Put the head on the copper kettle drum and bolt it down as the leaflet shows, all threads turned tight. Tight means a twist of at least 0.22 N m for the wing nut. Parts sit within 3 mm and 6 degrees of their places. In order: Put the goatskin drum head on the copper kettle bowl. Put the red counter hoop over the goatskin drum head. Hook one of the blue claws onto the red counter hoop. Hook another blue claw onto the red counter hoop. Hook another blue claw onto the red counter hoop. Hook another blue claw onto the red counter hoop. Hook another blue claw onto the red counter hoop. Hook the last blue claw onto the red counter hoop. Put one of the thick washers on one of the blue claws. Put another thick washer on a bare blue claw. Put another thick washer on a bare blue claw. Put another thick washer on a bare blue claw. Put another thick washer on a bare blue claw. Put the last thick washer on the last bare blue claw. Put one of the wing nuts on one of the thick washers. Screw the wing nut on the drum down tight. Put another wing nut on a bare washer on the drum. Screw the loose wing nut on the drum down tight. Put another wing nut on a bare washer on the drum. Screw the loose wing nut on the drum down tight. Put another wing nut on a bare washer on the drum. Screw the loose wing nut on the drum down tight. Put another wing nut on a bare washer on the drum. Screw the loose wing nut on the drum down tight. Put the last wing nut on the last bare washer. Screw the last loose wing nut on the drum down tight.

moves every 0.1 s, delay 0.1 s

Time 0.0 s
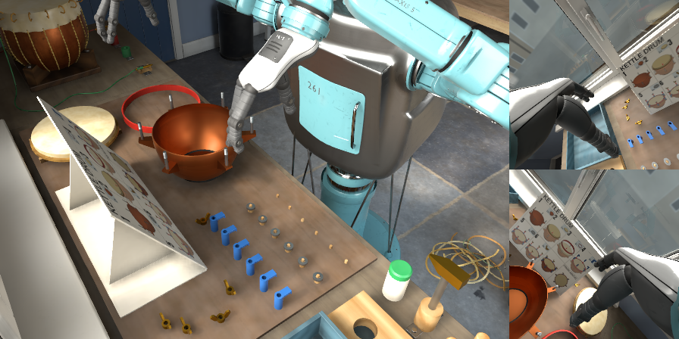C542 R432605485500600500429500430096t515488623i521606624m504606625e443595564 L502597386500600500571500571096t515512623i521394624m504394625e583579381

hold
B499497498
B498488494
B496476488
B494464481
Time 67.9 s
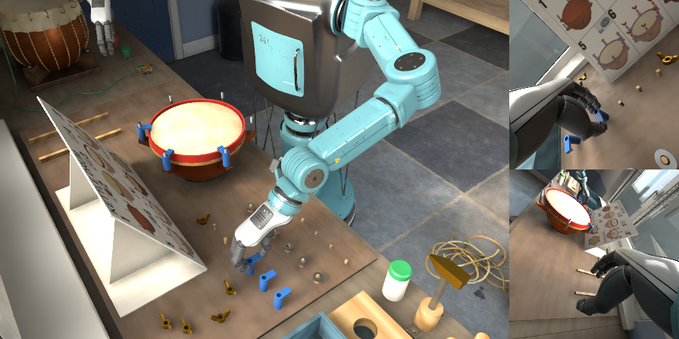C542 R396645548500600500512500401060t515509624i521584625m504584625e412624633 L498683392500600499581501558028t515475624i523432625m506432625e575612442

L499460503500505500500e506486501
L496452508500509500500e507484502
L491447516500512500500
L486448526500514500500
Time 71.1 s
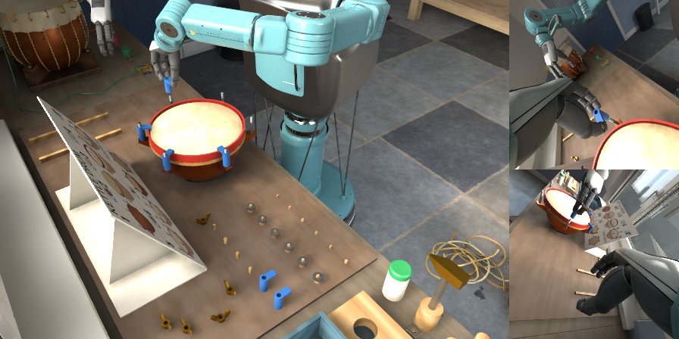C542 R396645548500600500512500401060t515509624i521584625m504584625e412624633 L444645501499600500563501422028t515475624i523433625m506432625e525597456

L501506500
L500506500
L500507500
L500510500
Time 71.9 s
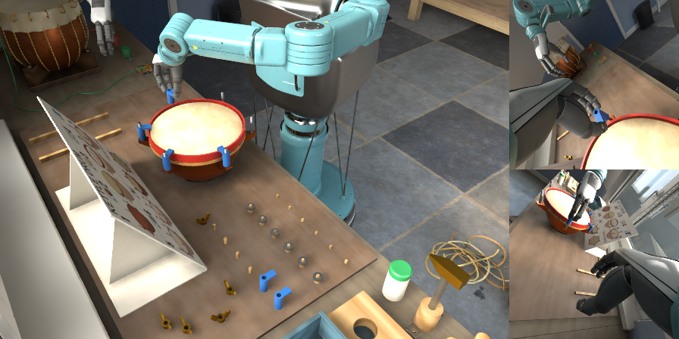C542 R396645548500600500512500401060t515509624i521584625m504584625e412624633 L445654501499600501563501422028t515475624i523432625m506432625e525602455

L500512500
L500507501
L500504500
L500502500
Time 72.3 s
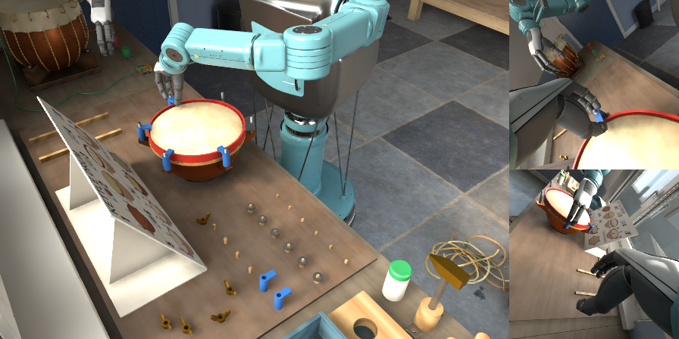C542 R396645548500600500512500401060t515509624i521584625m504584625e412624633 L445659501499600500563501422028t515475624i523432625m506432625e525604455

hold
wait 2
Lt500497500i500501500m500501500
Lt500501500i500501500m500501500
Li500499500m500499500
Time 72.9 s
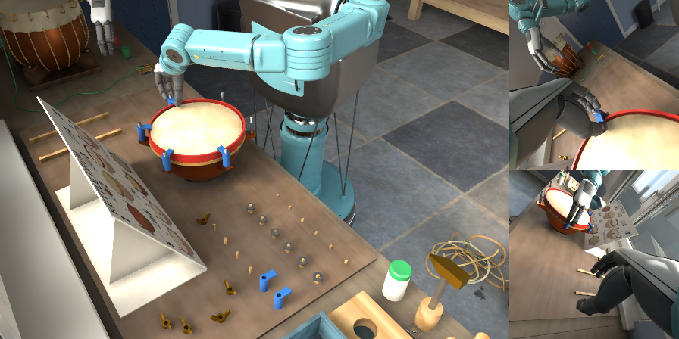C542 R396645548500600500512500401060t515509624i521584625m504584625e412624633 L445659501499600500563501422028t515475624i523432625m506432625e525604455

Lt500501500i500498500m500498500
Lt500502500i500497500m500497500
Lt500503500i500497500m500497500
Lt500506500i500494500m500494500
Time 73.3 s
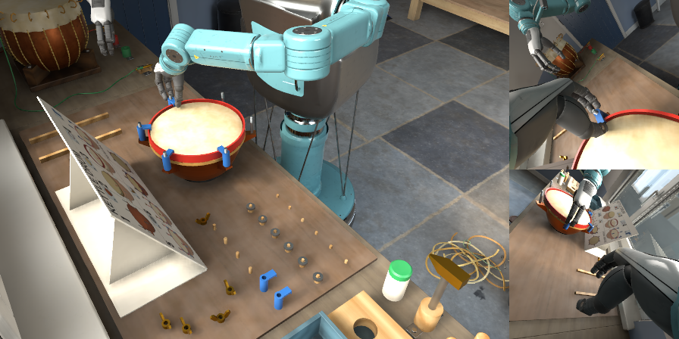C542 R396645548500600500512500401060t515509624i521584625m504584625e412624633 L445659501499600500563501422032t515477625i523430625m506430625e525604455

hold
Li500496500m500496500
hold
hold
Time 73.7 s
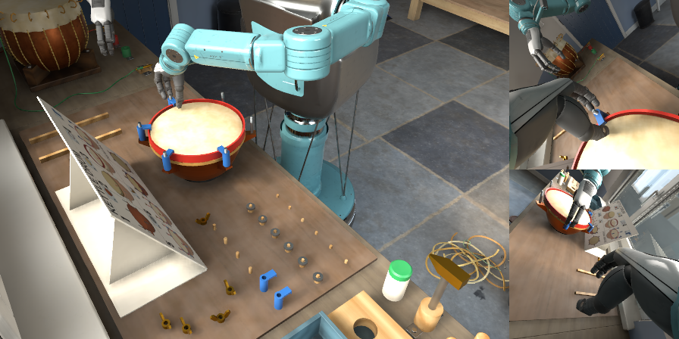C542 R396645548500600500512500401060t515509624i521584625m504584625e412624633 L445659501499600500563501422044t515483625i524424625m506424625e525604455

hold
L500494500
L500484500
L500472499500498500500
L501461497500496500500e506477501
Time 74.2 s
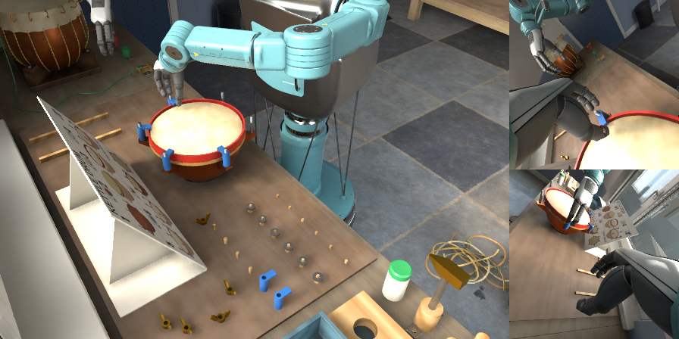C542 R396645548500600500512500401060t515509624i521584625m504584625e412624633 L445656501499600501563501422044t515483625i524424625m506424625e525603455

L505454490500493500500e514471499
L511451480500490500500
L518457468501487500500
L524471456501485500500
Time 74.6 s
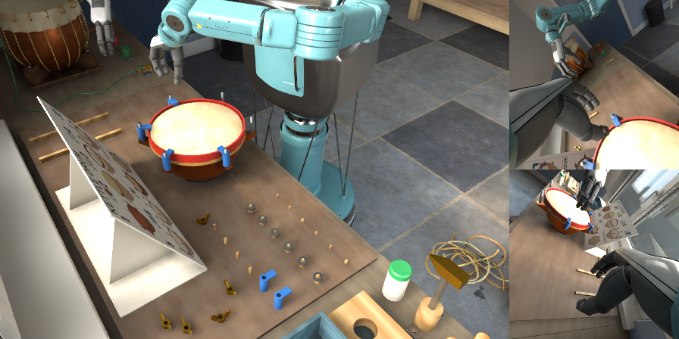C542 R396645548500600500512500401060t515509624i521584625m504584625e412624633 L447638496498600500570501429044t515483625i524424625m506424625e530592454

L527486449500484500500e541494486
L528497446500483499500e542496487
L528505446500482499500e541501490
L528511446500482500500e540506491
